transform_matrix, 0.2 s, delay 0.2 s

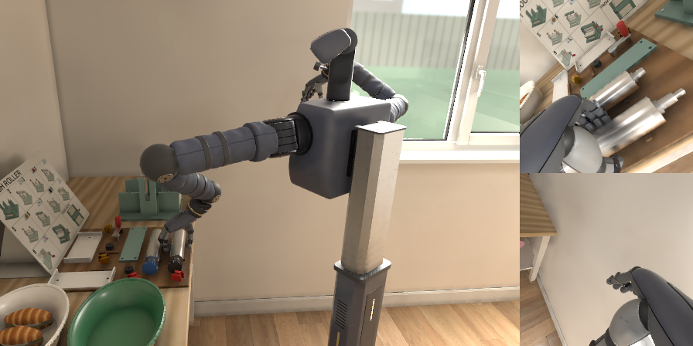R 456 -336 417, 0 0 -100, 100 0 0, 96, tips 15 -12 123, 21 106 124, 4 106 125, -13 107 122, -28 104 102. L 328 403 36, 0 0 -100, -54 -84 0, 51, tips 15 -14 124, 21 -79 126, 4 -80 125, -12 -80 122, -27 -82 110. Base. Camera -731 971 731, 71 -61 -34, -64 -77 4
right matrix: 0.001 1.000 -0.001 0.456 1.000 -0.001 -0.001 -0.336 -0.001 -0.001 -1.000 0.417; gripper: 0.096; thumb: 0.015 -0.012 0.123; index: 0.021 0.106 0.124; middle: 0.004 0.106 0.125; ring: -0.013 0.107 0.122; little: -0.028 0.104 0.102
left matrix: 0.841 -0.541 -0.002 0.328 -0.541 -0.841 0.000 0.403 -0.001 0.001 -1.000 0.036; gripper: 0.051; thumb: 0.015 -0.014 0.124; index: 0.021 -0.079 0.126; middle: 0.004 -0.080 0.125; ring: -0.012 -0.080 0.122; little: -0.027 -0.082 0.110
base: 0.000 0.000 0.000

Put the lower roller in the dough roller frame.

right matrix: 0.001 1.000 0.000 0.456 1.000 -0.001 0.000 -0.337 0.000 0.000 -1.000 0.418
left matrix: 0.841 -0.542 0.002 0.329 -0.542 -0.841 0.000 0.403 0.001 -0.001 -1.000 0.027; gripper: 0.037; thumb: 0.015 -0.019 0.124; index: 0.021 -0.071 0.126; middle: 0.004 -0.072 0.125; ring: -0.012 -0.072 0.122; little: -0.027 -0.076 0.109
